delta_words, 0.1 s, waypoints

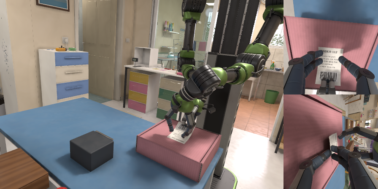R 224 331 720, -49 54 -68, -32 -84 -44, 0, tips 0 -6 145, 12 7 147, -12 8 146. L 173 327 653, 0 100 0, -81 0 59, 39, tips 0 29 145, 12 -28 147, -12 -27 146. Base. Camera 1188, 2 28 96, 100 -8 0

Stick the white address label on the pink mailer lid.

R down 3 away 2 tipaway 0t500506498i500494498m500496498 L left 1 down 7 tipaway 0 open 1t500500500i500500500m500501500 B500500500
